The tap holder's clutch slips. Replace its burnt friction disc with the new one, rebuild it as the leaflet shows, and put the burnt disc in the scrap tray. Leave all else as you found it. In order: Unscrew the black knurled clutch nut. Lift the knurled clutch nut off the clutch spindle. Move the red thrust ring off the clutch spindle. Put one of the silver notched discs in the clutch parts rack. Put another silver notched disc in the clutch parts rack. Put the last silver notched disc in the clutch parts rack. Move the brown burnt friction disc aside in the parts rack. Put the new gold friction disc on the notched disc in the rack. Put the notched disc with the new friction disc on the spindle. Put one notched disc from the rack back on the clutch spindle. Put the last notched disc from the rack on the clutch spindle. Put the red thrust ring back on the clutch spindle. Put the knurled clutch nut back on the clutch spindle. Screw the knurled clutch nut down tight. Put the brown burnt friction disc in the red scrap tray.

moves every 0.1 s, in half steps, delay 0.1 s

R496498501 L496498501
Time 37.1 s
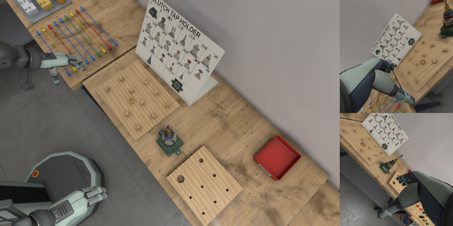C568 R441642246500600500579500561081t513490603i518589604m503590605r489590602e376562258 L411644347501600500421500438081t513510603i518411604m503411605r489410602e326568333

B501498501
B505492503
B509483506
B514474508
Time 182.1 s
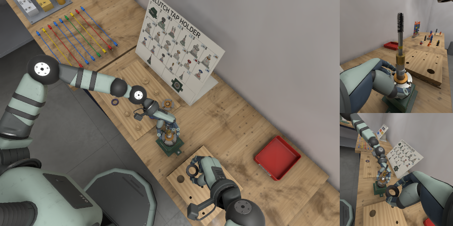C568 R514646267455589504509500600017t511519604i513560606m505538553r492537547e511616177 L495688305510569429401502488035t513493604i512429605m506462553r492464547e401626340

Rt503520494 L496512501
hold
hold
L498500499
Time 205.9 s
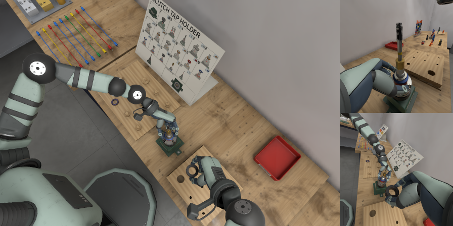C568 R514646267455589504509500600017t513519605i512559605m505538553r492537547e511616177 L495685305511571430401501485026t514488604i513436605m506463554r492465548e400622338

Lt499502500i499492499m500500505r500501505
Li499500500m500500504r500501504
Li500503500m500501504r500501504
hold
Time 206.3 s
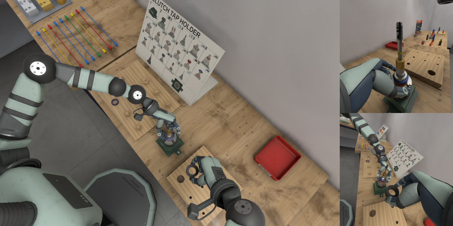C568 R514646267455589504509500600017t513519605i512559605m505538553r492537547e511616177 L495685305511571430401500485033t513491604i512428605m506463560r492466554e400622338

R496498501 L497498503
R491498512500494500500 L494496520i500501500
R486498526500488500500e512492532 L492492543
R478496544500480500500e518490551 L487488569
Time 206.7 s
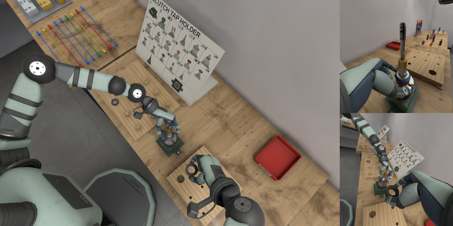C568 R513645268455589502506500600017t513519605i512559605m505538553r492537547e511616178 L495684308511571431401501485032t513491604i513430605m506464562r492466556e400622339

R471496558500472500500e516480568 L484486590
R465496568500466500500 L483482601500500498500
R462496573500466500500 L483476603
R462496573500464500500 L484474596
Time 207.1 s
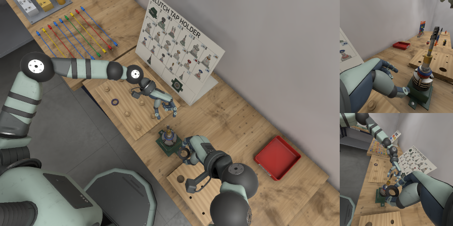C568 R507645281455589493485501599017t513519605i512559605m505538553r492537547e514611191 L492681327511571430401501485031t513491604i513430605m506464562r492466556e396625341

R461496571500464502500 L485478584
R464496572500464502500 L488484562
R463498570502466500500t501521494 L493488541
R468512557502468500500 L496494519
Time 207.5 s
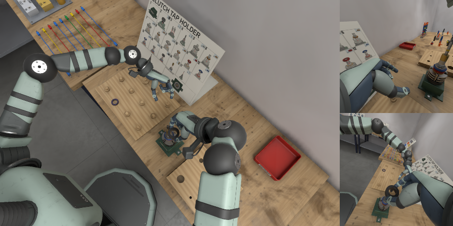C568 R500644296458589481460501591017t513519605i512559605m505538553r492537547e513606211 L490677343511571430401501485031t513491604i513430605m506464562r492466556e395628343

R476530538500472502500 L497496503
R488544519500476502500
R495554505500480500500
R498562499500480500500
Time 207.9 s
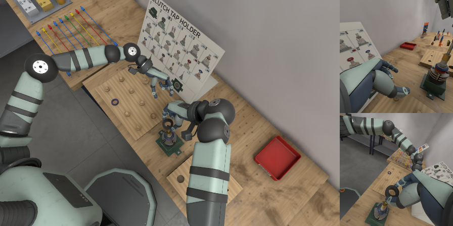C568 R496651304463589473442500582017t513519605i512559605m505538553r492537547e511607226 L490677345511571430401501485031t513491604i513430605m506464562r492466556e396629343

R498566499500478500500
R498556500502482500500
R498540500502486500500
R498520499 L498498499
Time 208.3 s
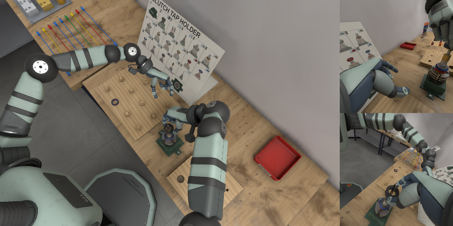C568 R496664304467589469431500573017t512519605i512559605m505538553r492537547e512610232 L490677345511571430401501485031t513491604i513430605m506464562r492466556e396629343

hold
R497498497500500498500
hold
hold
